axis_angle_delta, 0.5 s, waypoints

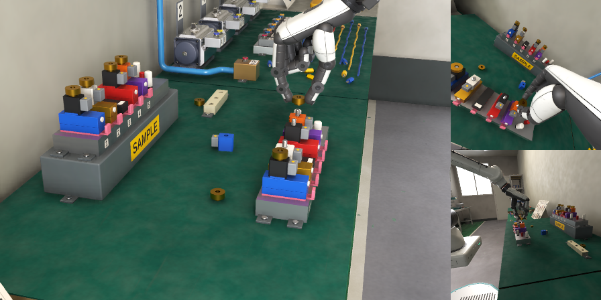R 506 65 143, 0 0 -100, 100 2 0, 9, tips 22 44 176, 22 86 178, 9 64 89, -15 61 79, -31 59 72. Base. Camera 350 1157 517, 24 -88 -41, -96 -27 2

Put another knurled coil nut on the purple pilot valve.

position: -0.2 0.2 -1.5; rotation: -0.35 -0.94 -0.01 0.5; gripper: 0.0; thumb: 0.2 1.2 -0.3; index: 0.2 -1.1 -0.4; middle: 0.0 0.0 0.0; ring: 0.0 0.0 -0.1; little: 0.1 -0.1 0.0
base: 0.0 0.0 0.0
